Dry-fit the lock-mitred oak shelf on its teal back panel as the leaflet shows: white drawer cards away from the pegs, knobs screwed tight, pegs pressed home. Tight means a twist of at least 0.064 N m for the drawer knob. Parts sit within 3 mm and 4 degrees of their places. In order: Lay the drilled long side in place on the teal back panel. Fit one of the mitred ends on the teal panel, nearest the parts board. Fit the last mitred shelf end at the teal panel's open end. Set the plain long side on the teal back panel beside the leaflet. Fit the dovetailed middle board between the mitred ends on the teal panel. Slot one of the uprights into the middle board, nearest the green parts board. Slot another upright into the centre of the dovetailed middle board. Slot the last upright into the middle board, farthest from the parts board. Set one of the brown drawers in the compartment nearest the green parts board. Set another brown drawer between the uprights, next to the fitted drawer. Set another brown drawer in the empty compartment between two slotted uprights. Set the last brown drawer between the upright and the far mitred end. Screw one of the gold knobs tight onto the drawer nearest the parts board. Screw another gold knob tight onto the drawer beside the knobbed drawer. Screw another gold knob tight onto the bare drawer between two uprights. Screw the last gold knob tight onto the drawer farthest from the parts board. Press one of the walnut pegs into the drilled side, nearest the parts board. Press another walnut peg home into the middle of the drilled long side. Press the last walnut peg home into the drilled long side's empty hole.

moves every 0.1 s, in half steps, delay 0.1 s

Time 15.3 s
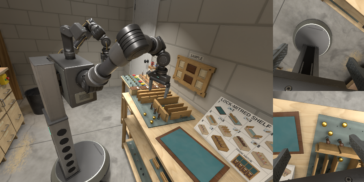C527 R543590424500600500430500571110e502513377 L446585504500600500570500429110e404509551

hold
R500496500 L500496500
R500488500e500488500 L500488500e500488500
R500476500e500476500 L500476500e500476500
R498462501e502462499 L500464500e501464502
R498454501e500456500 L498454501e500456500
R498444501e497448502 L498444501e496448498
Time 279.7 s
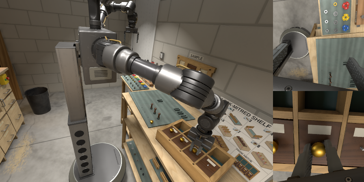C527 R594640363500600500575500433024e550537337 L489537581500600500600500508110e427468585

R498500501500540500500
R498500501500554500500
R500500500500584500500
R500500500500610500500
R500500500500620500500
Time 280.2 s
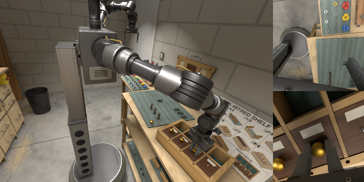C527 R594641363500600500532500405024e549538337 L489537581500600500600500508110e427468585

R500500500500624500500
R500500500500624500500e500504500
R500500500500624500500
R500500500500624500500
R500500500500624500500
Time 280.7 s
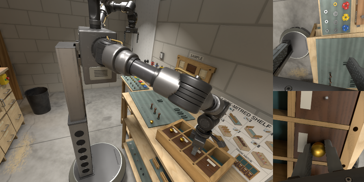C527 R594641363500600500435500424024e549540336 L489537581500600500600500508110e427467586

R500500500500624500500
R500500500500624500500
R498500501500624500500
R498500501500626500500
R500500500500626500500e500500500
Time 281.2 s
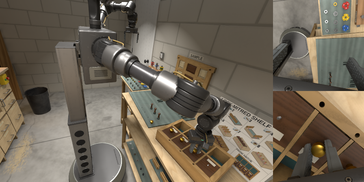C527 R594641363500600500402500519024e547543335 L489537581500600500600500508110e427467586

R500500500502624499500
R501500502500624500500
R500500500500622500500
R501500502500622500500
R500500500500624500500
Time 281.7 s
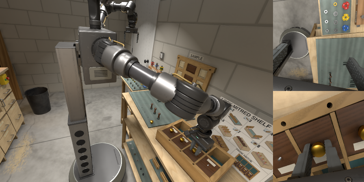C527 R594641363500600500466500594024e547545335 L489537581500600500600500508110e427468585

R500500500500624500500e497506499
R500500500502622499500
R500500500500616500500
R500500500500602500500e491520497
R500500500500564500500
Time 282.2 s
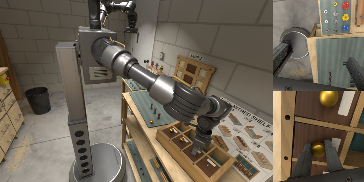C527 R594641363500600500562500578024e546547335 L489537581500600500600500508110e427468585

hold
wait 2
R500500500500500500510
R500500500500500500509
hold
hold
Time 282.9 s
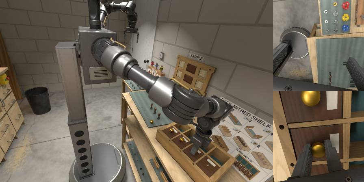C527 R594641363500600500576500565025e546550335 L489537581500600500600500508110e427468585

R498500501500490500500
R498500501500452500500
R500500500500414500500
R500498500500390500500
R500498500500386500500
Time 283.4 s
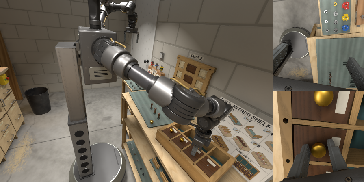C527 R594641363500600500555500584033e546549335 L489537581500600500600500508110e427468585

R500500500500384500500
R500500500500386500500
R500500500500386500500
R500500500500386500500e507486503
R500500500500384500500
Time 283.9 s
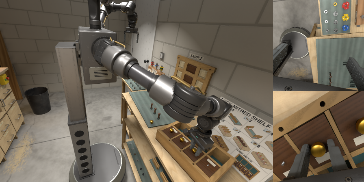C527 R594641363500600500462500592033e546548335 L489537581500600500600500508110e427468585

R500498500500384500500
R500500500500384500500
R500500500500384500500
R500500500500384500500
R500498500500384500500
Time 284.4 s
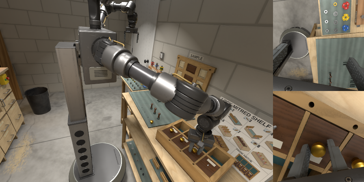C527 R594641363500600500402500521033e547545335 L489537581500600500600500508110e427468585

R498500501500384500500e504486502
R500500500500384500500
R500500500500386500500
R500500500500384500500
R500500500502386499500
